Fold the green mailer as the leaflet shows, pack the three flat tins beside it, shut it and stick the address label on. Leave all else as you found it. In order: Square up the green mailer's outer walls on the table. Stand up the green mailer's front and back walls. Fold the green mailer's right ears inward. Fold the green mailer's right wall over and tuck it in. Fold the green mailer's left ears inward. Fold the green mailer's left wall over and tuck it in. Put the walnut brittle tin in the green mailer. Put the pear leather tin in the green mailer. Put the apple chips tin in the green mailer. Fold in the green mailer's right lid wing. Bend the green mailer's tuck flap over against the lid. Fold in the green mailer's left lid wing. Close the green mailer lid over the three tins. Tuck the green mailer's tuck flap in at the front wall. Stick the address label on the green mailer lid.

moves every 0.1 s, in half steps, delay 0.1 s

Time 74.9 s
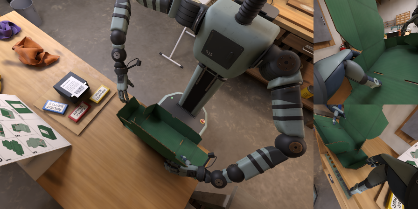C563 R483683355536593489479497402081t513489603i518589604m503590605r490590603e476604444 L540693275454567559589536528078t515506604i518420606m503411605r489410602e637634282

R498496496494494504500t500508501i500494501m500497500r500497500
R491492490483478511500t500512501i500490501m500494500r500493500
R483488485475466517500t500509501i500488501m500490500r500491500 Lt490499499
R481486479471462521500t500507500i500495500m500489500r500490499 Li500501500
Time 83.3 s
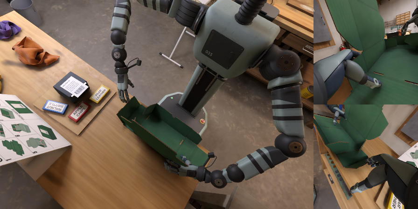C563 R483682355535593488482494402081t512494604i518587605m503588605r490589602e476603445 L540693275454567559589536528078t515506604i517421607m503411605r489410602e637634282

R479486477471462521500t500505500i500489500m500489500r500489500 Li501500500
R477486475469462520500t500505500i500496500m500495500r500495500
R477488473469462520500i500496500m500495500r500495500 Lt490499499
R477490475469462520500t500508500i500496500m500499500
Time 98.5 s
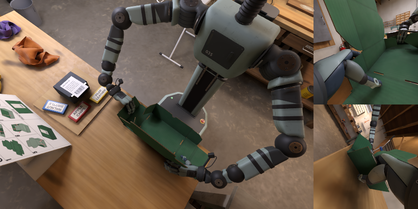C563 R485695337530583454574449456010t513527604i518550605m503548605r490546603e472619414 L540693275454567559589536528080t516506603i518418606m503411605r489410602e637634282

Rt500504500i500495500m500495500 Li501500500
Rt500504500i500495500m500495500 Lt489498499i501500499
Rt500504500i500495500 Li501499499
Rt499504501i500495500m500499500 Li500498499
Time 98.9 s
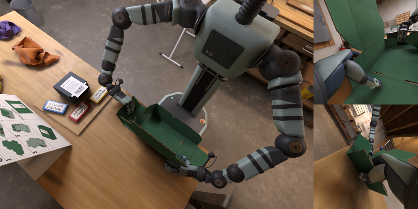C563 R485695337530583454574449456002t513530604i518545606m503544606r490542603e472619414 L540693275454567559589536528079t516506603i518418606m503411605r489410602e637634282

Rt500504499i500497499m500498499r500498500 Li500500501
R502498500502500502500t501516494i499491496m500495497r500496500 Lt489499499i500502501
R504492496509504510500t503526486i498485492m501492495 Li500503501
R508486494517506521500t504529484i498484491m501491495e492446500 Li500502500
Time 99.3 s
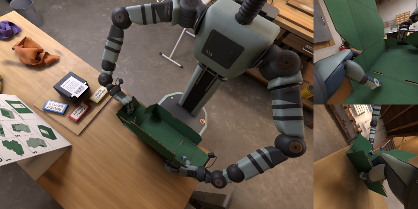C563 R485695336527585456575452454000t513531604i518542606m503542605r489540603e472617414 L540693275454567559589536528080t516507603i518417606m503411605r489410602e637634282

R508482494521508527500t504531484i498483491m501490496r501494497e494438500
R508484496521508527500t503530485r502493496 Li501499499
R508484494521508527500i497483492 Li501501500
R508484494523508527500t503530484 Li501502501
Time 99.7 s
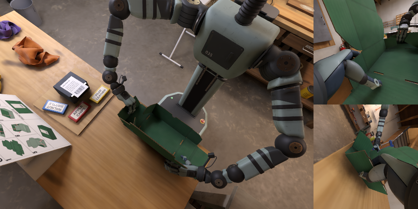C563 R487692336510594466579472445000t513532604i518542605m504541606r489540603e471607414 L540694275454567559589536528080t516506603i517417605m503411605r489410602e637634282

R510482493523508527500 Li500503501
R512482491523508525500 Li500504501
R512482491521508525500
R515480489521508527500
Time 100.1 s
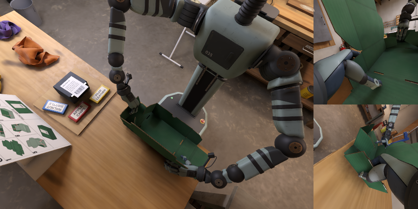C563 R488689335490598482579497438000t513531605i518541605m504541606r490541603e472596409 L540694275454567559589536528079t516506603i517418606m503411605r489410602e637634282

R515482489523508527500t504531484i498485493r501493496 Li501503501
R515482489521508525500
R508488492511506517500
R504492496504502506500 Li501502500
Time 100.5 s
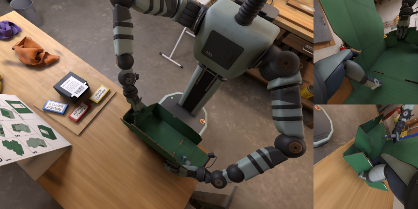C563 R490686333470595498574521436000t513531605i517540605m504541606r490542603e477585398 L540693275454566559589537529080t517507603i517418606m503411605r489410602e637634282

hold
R502498498
Li501503501
R502498498
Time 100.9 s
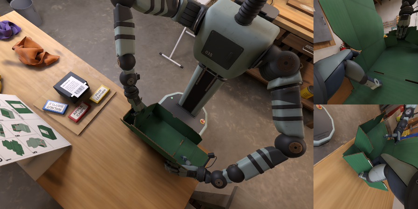C563 R490686333470595498574522436000t513531605i517540605m504541606r489542603e477585398 L540694275454566559589536529079t517506603i517419606m503411605r489410602e638634282

R506494496496500496500i499487493m500491495
R508490494494498494500 Li501504501
R512488493492498492500
R513488489492498492500
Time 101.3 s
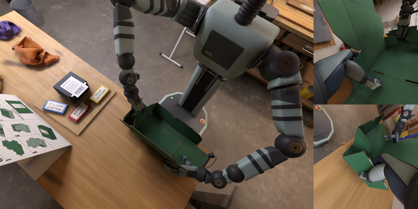C563 R491685333473596496575518437000t512530605i517540604m502541606r489542603e476585399 L540693275454566559589536529080t517507603i517419606m503411605r489410602e638634282

R515488489492498494500t506532483i499489495m503492496e494510510 Li502504501
R517486487494498494500 Lt487498499
R517486489
R514488491
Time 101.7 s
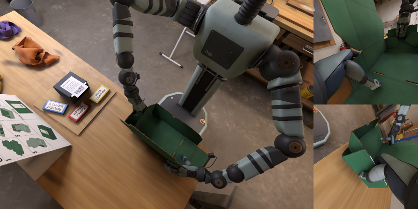C563 R493682331477597492577513437000t513531605i518540605m507541606r489542603e476586400 L540693275454567559589536528079t516507603i518420606m503411605r489410602e637634282

R512488493i498488494m498491494 Li501502500
R512490493 Lt488498500i501501500
hold
Rm502492495r502491495
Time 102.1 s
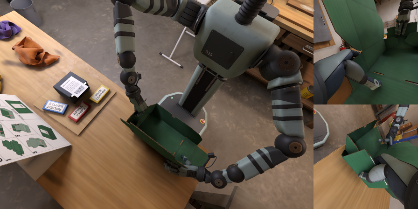C563 R495680330477597492577513437000t512531605i518540605m502541606r489542603e476585400 L540693275454567559589536528079t516507603i518420606m503411605r489410602e637634282

R502498498
hold
hold
R512492493504502508500
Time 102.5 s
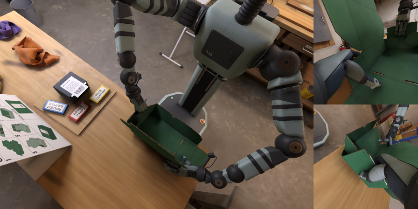C563 R495680329477597492577513437000t513531604i518540605m506542606r490543603e476585400 L540693275454567559589536528078t516506603i518420606m503411605r489410602e637634282

R523486485509506514500m499490495r500492495
R529482481511506519500
R529484479511506517500
R527488479511506515500i498489495m503492496r502491495
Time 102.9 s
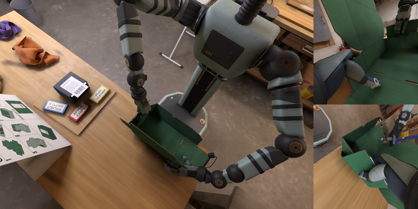C563 R499677327466594501572527437000t512531604i518540605m501542606r488543603e482579390 L540693275454567559589536528078t516506604i518420606m503411605r489410602e637634282

R527492479509506512500
R527494479507504510500
R525496481505504510500t507532483m501490495
R517498487 Lt488499499i500501501
